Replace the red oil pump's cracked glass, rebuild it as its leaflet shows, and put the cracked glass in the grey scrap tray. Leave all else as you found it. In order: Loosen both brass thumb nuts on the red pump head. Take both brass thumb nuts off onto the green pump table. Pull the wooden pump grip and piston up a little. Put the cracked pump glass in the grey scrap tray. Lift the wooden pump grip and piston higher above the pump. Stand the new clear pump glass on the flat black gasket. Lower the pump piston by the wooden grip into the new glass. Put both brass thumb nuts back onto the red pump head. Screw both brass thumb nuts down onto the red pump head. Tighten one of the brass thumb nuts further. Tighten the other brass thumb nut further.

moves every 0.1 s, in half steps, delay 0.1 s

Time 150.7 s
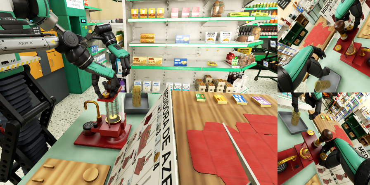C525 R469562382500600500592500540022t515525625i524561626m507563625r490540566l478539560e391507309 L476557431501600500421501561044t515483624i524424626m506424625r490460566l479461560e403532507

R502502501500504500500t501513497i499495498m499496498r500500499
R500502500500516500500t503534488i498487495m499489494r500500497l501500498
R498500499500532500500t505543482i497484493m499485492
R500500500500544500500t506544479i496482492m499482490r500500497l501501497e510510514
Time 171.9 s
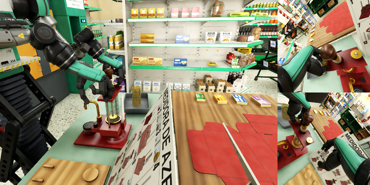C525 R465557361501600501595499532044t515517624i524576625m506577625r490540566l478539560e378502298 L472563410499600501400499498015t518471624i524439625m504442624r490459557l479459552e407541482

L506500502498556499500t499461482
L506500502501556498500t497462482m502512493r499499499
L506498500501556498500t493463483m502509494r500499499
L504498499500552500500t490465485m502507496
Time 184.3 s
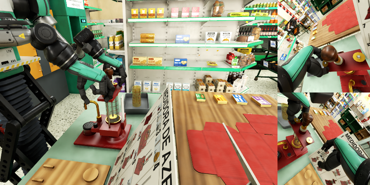C525 R466557361500600501595499532044t515517624i524576625m506577625r490540566l478539560e378502298 L472563411500600500402500481025t515475625i524435626m506435626r490460566l478461559e406542476

L502500501t501491497i499503498m500502498r500500499l501499499
Lt503472489i498511495m500508494r500500497l501499498
Lt505455476i496519490m499514489l501500497
Lt506455475i497521490m499516491r500500497l500500497
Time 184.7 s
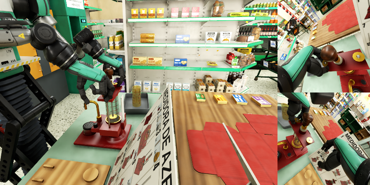C525 R465557361501600501595499532044t515517624i524576625m506577625r490540566l478539560e378502298 L472563411500600500402500481018t516472624i523437625m506441622r490460564l479461557e406542476

Lt506454474i496525489m499518491r500500497
Lt506455475i497526489m501517492r500500497l501499498
L506498502498508499500i494524490m499518492r500500497l501499498
L505498497498524499500t504453474m495517492r500500497l500499498
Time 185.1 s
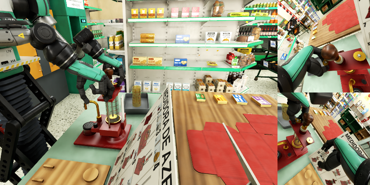C525 R465557361501600500595499532044t515517624i524576625m506577625r490540566l478539560e378502298 L472563412500600500402500482017t519472624i522438624m510442622r490460561l479460555e406542477

L506498496501540498500e505492537
L506498494501550498500t501452473r500499497l500500498
L506498494500554500500t499452473m496513493l500499498
L504498493498556499500
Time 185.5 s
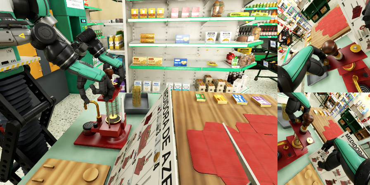C525 R465557361501600500595499532044t515517624i524576625m506577625r490540566l478539560e378502298 L473563412499600501401499512016t524472624i524437625m509446622r490459557l479459552e407540485

L504498493498556499500t496452473i496525489m497510494r499499499l500499499
L504498493498556499500
L504498495499552497500
L504498493499546497500t497453473m498508496r500499499
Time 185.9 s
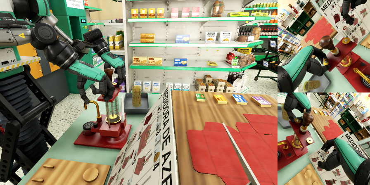C525 R465557361501600500595499532044t515517624i524576625m506577625r490540566l478539560e378502298 L473563412500600501412500548011t516470623i525437625m506450619r490458557l478458551e407537492

L502498492498534499500t503456475i495526488m499502499
Li495527488m500499502
Lt511470482i495526489m500515493
Lt509480488i498522491r500499500
